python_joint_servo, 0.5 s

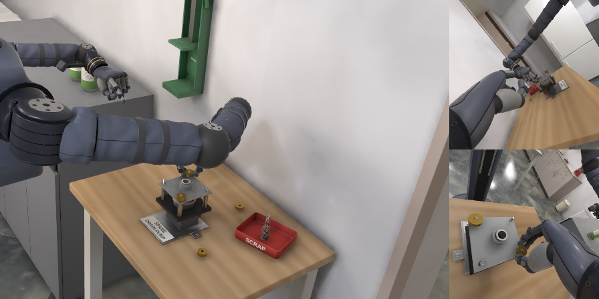R joints 80 23 -92 62 121 -85 -101, 541 -98 132, 0 0 -100, -70 71 0, 17, tips 16 31 124, 24 63 125, 6 63 125, -10 40 59, -21 39 53. L joints 41 57 -45 83 142 -72 -88, 501 222 200, 3 -64 -77, -3 77 -64, 0, tips 32 -78 95, 29 -109 121, 6 -40 64, -10 -38 59, -22 -37 55. Torso joints 791. Camera -302 -1082 958, 61 62 -50, 76 -64 12
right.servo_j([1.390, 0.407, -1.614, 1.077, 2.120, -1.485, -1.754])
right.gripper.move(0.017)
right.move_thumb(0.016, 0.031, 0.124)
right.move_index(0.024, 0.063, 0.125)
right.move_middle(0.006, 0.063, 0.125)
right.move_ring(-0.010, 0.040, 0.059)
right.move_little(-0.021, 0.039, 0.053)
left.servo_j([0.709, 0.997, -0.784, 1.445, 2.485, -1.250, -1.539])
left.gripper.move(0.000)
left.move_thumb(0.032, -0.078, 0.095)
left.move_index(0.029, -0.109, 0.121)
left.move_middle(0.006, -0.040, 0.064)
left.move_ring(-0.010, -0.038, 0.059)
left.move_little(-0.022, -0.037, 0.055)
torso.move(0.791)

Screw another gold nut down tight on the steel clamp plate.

right.servo_j([1.466, 0.697, -1.766, 1.570, 1.907, -0.769, -0.717])
right.gripper.move(0.002)
right.move_thumb(0.018, 0.050, 0.117)
right.move_index(0.022, 0.052, 0.122)
right.move_middle(0.006, 0.054, 0.122)
right.move_ring(-0.011, 0.042, 0.056)
right.move_little(-0.021, 0.040, 0.052)
left.servo_j([0.710, 0.995, -0.784, 1.440, 2.485, -1.253, -1.540])
left.move_thumb(0.033, -0.079, 0.094)
left.move_index(0.029, -0.110, 0.122)
left.move_little(-0.021, -0.037, 0.055)
